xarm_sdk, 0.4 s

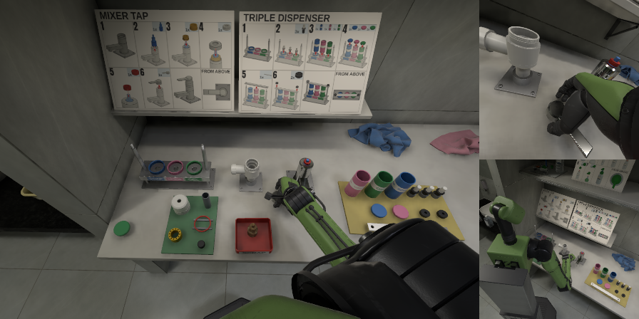R 426 -331 23, 14 16 -98, 75 -66 0, 58, tips 15 10 124, 24 84 125, 6 83 125, -10 40 66. Base. Head -25 53. Camera 117 -32 787, 55 -25 -80, -42 -91 0
arm.set_servo_cartesian([426.3, -331.4, 22.7, 179.9, -12.3, 48.3])
arm.set_gripper_position(516)
arm.move_thumb(15.1, 10.1, 124.3)
arm.move_index(24.1, 83.5, 125.4)
arm.move_middle(5.9, 83.3, 125.1)
arm.move_ring(-9.9, 40.2, 66.0)
base.move(0.0, 0.0, 0.0)
head.move(-25.0, 53.0)

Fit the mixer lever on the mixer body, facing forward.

arm.set_servo_cartesian([426.2, -331.5, 22.8, 179.8, -12.2, 48.3])
arm.set_gripper_position(288)
arm.move_thumb(15.1, 23.5, 124.3)
arm.move_index(23.6, 72.3, 125.5)
arm.move_middle(5.9, 72.1, 125.2)
arm.move_ring(-9.9, 40.2, 66.1)
